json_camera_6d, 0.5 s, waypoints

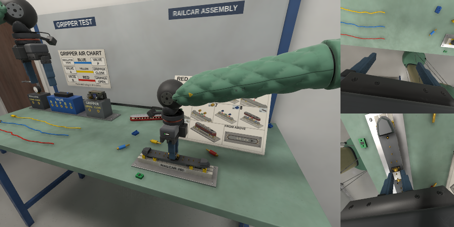R 12 135 543, 3 92 39, 34 -38 86, 21. L -457 -116 564, 3 92 40, 89 15 -42, 110. Base. Camera 405, -3 -92 -40
{"right": {"position": [0.012, 0.135, 0.543], "rotation": [-0.942, -0.105, 0.320, 0.335, -0.382, 0.861], "gripper": 0.021}, "left": {"position": [-0.457, -0.116, 0.564], "rotation": [0.448, -0.366, 0.815, 0.894, 0.155, -0.421], "gripper": 0.110}, "base": [0.000, 0.000, 0.000]}

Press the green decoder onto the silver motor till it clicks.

{"right": {"position": [0.012, 0.138, 0.544], "rotation": [-0.942, -0.104, 0.321, 0.335, -0.381, 0.862], "gripper": 0.036}, "left": {"position": [-0.456, -0.116, 0.564], "rotation": [0.448, -0.368, 0.815, 0.894, 0.156, -0.421], "gripper": 0.110}, "base": [0.000, 0.000, 0.000]}
